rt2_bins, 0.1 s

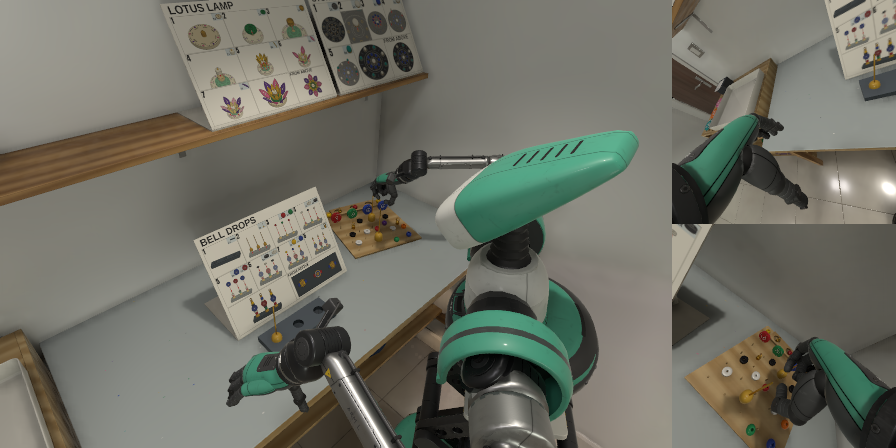R 398 -519 169, 8 -4 -100, 86 -50 8, 10, tips 18 30 106, 17 65 108, 7 44 74, -10 40 66, -22 39 60. L 415 299 231, -1 0 -100, -100 0 1, 96, tips 15 12 123, 21 -106 124, 4 -106 125, -13 -107 122, -28 -104 102. Base. Camera 180 654 883, 26 -78 -56, -95 -31 0

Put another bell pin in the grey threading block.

0 128 128 123 128 128 128 229 128 128 128 128 128 128 128 128 128 128 128 128 128 128 128 128 128 128 128 128 128 0 128 128 128 128 128 128 128 128 128 128 128 128 128 128 128 128 128 128
